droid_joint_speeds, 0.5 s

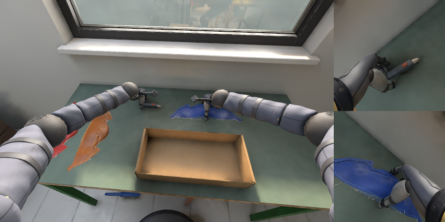R joints 67 36 -93 76 39 -48 66, 655 -208 796, 0 0 -100, 100 -5 0, 96, tips 16 -9 124, 22 104 125, 5 104 125, -10 40 66, -21 39 59. L joints 62 21 -79 60 40 -48 46, 698 131 797, 0 0 -100, -100 8 0, 40, tips 15 -19 124, 21 -74 125, 4 -75 126, -13 -75 121, -28 -77 109. Torso joints 714. Base. Head 0 50. Camera 127 0 1421, 64 0 -77, 0 -100 0

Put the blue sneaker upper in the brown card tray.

[0.00, 0.00, 0.00, 0.00, 0.00, 0.00, 0.00, 0.63, 0.007, 0.059, 0.001, 0.001, -0.046, 0.009, -0.001, -0.038, 0.001, 0.000, 0.000, 0.000, 0.000, 0.000, 0.000, 0.00, 0.00, 0.00, 0.00, 0.00, 0.00, 0.00, 0.58, 0.000, 0.000, 0.000, 0.000, 0.000, 0.000, 0.000, 0.000, 0.000, 0.000, 0.000, 0.000, 0.000, 0.000, 0.000, 0.000, 0.000, 0.000, 0.000, 0.00, 0.00]
